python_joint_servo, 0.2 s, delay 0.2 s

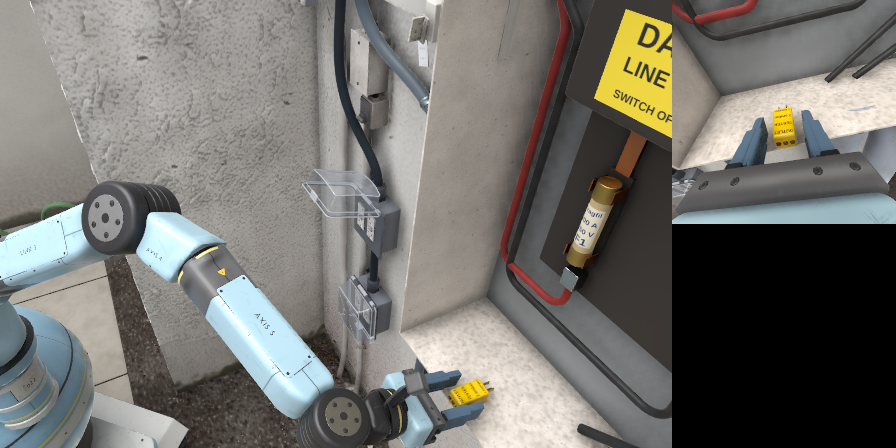R joints -17 58 -44 67 -59 -64 -106, 1142 74 1049, 72 64 -28, 66 -75 0, 49. Camera 1093 -384 1748, -24 72 -65, 95 32 0
arm.servo_j([-0.294, 1.010, -0.772, 1.174, -1.030, -1.121, -1.845])
arm.gripper.move(0.049)

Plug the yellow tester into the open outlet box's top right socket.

arm.servo_j([-0.293, 1.014, -0.770, 1.165, -1.029, -1.116, -1.840])
arm.gripper.move(0.009)
